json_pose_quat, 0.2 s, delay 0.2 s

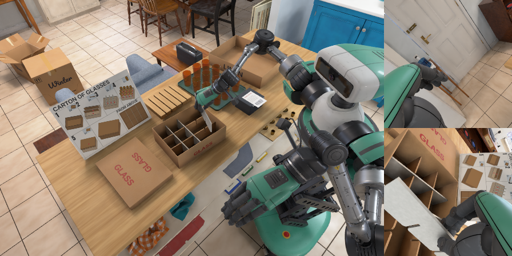R 487 -303 184, 8 -33 -94, 98 18 2, 0, tips 15 39 124, 24 53 126, 7 52 125, -10 43 56, -22 42 51. L 525 308 455, 27 4 -96, -95 -17 -27, 96, tips 15 12 123, 21 -106 124, 4 -106 125, -13 -107 122, -28 -104 102. Base. Camera 679 534 1029, -10 -65 -75, -97 22 -5
{"right": {"position": [0.487, -0.303, 0.184], "rotation": [0.141, 0.633, 0.755, -0.102], "gripper": 0.000, "thumb": [0.015, 0.039, 0.124], "index": [0.024, 0.053, 0.126], "middle": [0.007, 0.052, 0.125], "ring": [-0.010, 0.043, 0.056], "little": [-0.022, 0.042, 0.051]}, "left": {"position": [0.525, 0.308, 0.455], "rotation": [0.104, -0.760, 0.636, -0.089], "gripper": 0.096, "thumb": [0.015, 0.012, 0.123], "index": [0.021, -0.106, 0.124], "middle": [0.004, -0.106, 0.125], "ring": [-0.013, -0.107, 0.122], "little": [-0.028, -0.104, 0.102]}, "base": [0.000, 0.000, 0.000]}

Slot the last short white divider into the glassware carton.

{"right": {"position": [0.500, -0.310, 0.151], "rotation": [0.154, 0.614, 0.769, -0.091], "thumb": [0.017, 0.057, 0.116], "index": [0.021, 0.044, 0.121], "middle": [0.005, 0.042, 0.119], "little": [-0.021, 0.041, 0.051]}}
